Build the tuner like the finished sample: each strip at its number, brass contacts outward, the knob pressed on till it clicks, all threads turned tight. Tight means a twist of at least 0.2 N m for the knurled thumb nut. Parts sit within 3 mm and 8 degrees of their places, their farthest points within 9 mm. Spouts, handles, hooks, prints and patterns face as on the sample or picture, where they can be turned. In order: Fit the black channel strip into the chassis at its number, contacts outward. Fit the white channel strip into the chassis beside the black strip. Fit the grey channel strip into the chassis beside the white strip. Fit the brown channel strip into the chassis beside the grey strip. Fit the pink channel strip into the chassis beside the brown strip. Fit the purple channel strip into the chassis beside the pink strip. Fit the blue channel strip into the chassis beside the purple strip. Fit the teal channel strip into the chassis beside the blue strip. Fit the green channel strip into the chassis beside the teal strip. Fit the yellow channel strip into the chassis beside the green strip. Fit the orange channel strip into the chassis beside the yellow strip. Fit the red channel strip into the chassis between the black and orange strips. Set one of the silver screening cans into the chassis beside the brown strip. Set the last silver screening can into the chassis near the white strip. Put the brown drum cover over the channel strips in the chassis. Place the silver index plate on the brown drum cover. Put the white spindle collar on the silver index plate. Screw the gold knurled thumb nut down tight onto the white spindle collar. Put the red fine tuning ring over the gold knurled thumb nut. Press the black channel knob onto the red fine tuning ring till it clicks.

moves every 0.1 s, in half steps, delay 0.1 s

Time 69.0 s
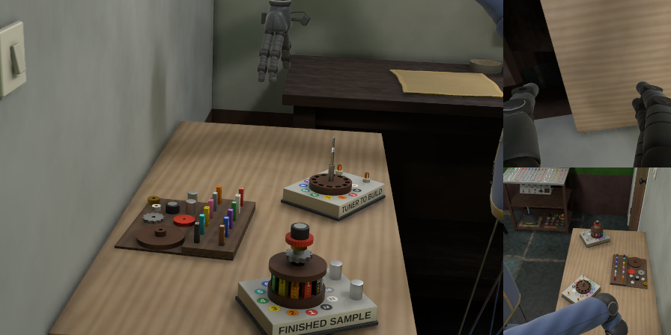C520 R519634821500600500467501406152t500408677i515590678m485590678e619527865

R502498498
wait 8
Rt500501500i500498500m500498500
Rt500496497i500496500m500496500
Rt500512504i500478506m500478506
Rt500531509i500475506m500475506
Rt500531509i500475505m500476505
Rt500532507i500475503m500484502
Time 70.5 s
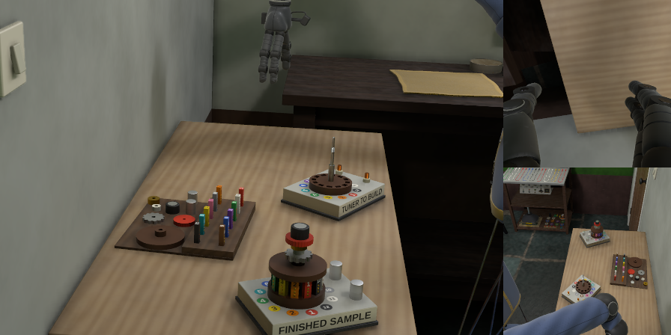C520 R519634821500600500467501406132t500419680i515573683m485573683e619527865

Rt500532503i500475501m500489500
Rt500527501i500475500m500491499
Rt500519499i500478498m500493499
Rt500513497i500484497m500493498
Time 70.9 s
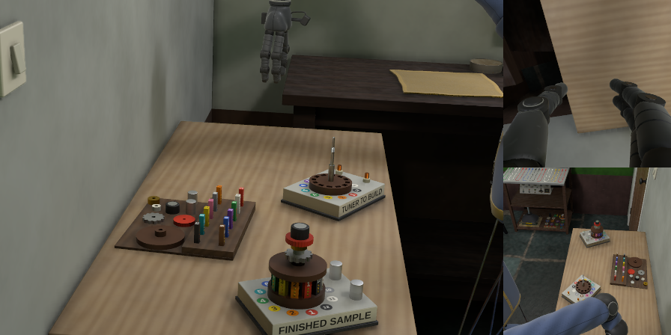C520 R519634821500600500467501406076t500454687i515547685m485557684e619527865

Rt500512496i500488497m500493498
Rt500512495i500491496m500493498
Rt500512494i500493496m500493497
Rt500511494i500495497m500493497
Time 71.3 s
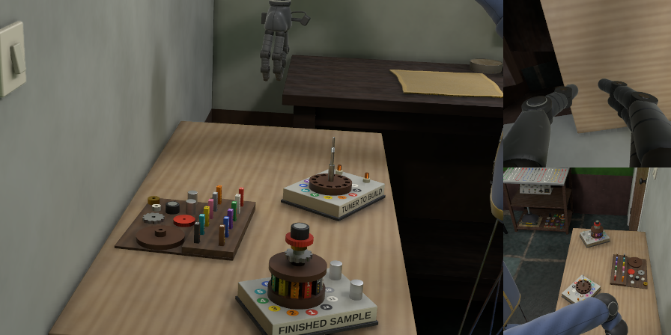C520 R519634821500600500467501406039t500475683i515526682m485547682e619527865

Ri500497498m500494497
R502494496
R502494494
hold
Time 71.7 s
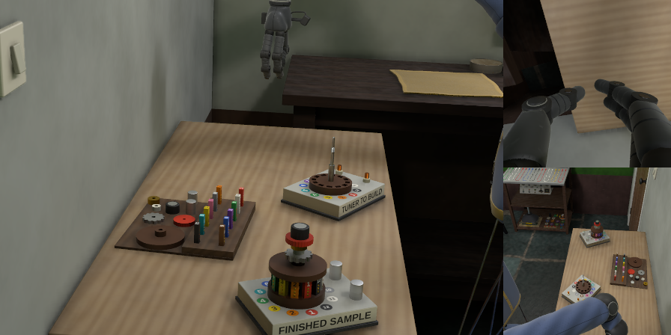C520 R519634821500600500467501406022t500486677i515521678m485539678e619527865

hold
hold
B499502501
B497509505
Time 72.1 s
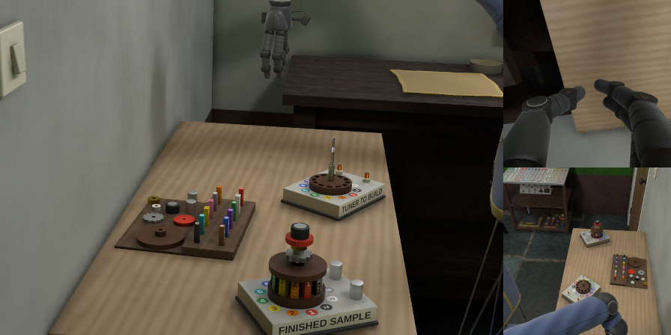C520 R519634820500600500467501406021t500486677i515521678m485539678e619527865

B494519510
B491529515
B487538519
B484546523
